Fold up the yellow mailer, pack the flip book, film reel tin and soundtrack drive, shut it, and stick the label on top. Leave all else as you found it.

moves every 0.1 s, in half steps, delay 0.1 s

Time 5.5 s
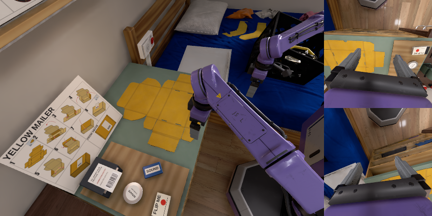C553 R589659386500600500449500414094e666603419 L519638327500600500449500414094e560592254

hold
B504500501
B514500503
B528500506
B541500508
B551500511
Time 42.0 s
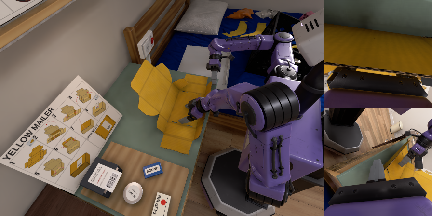C553 R553682419487557419463422451000e643649457 L508688375442578525460500408090e547583306

R390478464e395490525
R399488437500500500500e400492515
R425502417
R452516410
R479524419
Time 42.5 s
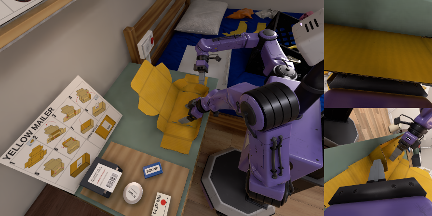C553 R534678412488557419462422450000e623647462 L508688375442578525460500408090e547583306

R494526433
R501520458
hold
hold
hold
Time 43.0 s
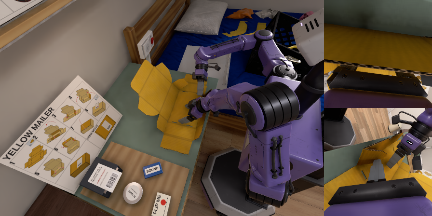C553 R532682399488557419463422450000e620647462 L508688375442578525460500408090e547583306

hold
R485486529
R476466556501496502500 L498526501
R471448566511478509500 L499506504496492487500e454510492
R473438558524454520530 L499486502494486479460e427510469
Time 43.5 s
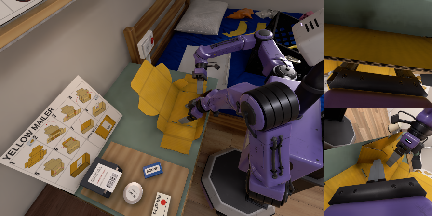C553 R531680402488557419463422450000e620647462 L508688375442578525460500408090e547583306

R474440534533436528500 L485476475504490470460e386512413
R474446511538428533500 L464472439516500467460e377514352
R473454491541426534500 L450476404528510465460e380528301
R469462478543424534540 L444482389531514464460e396554271
R470474473543424534540 L443486387533516464468e415586256
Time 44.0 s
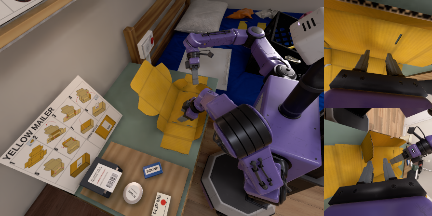C553 R526669409505572430499430428030e605640461 L503684368456585527463511408032e528585287

R472486473541424534520 L444488391535518463500e437624254
R475498470541424534500 L443490400536518465500e459658271
R476508467541424534500 L436494414536518465500e475674308
R479516469541424534500 L418508450533518464500e470656380
R480526474540424532500e450502477 L395522490533518464500
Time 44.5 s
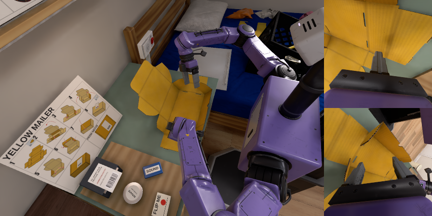C553 R520666404515590460551458425080e589633455 L491681348482584551459541418000e515608241

R484542480538424533500e460518484 L379532521531518464500
R487558485538426533500e468532490 L377534535532516466500
R492578488535436530500e481546499 L407524530525512476500
R497592490528448525500e491556505
R500588494519466515500e495556505
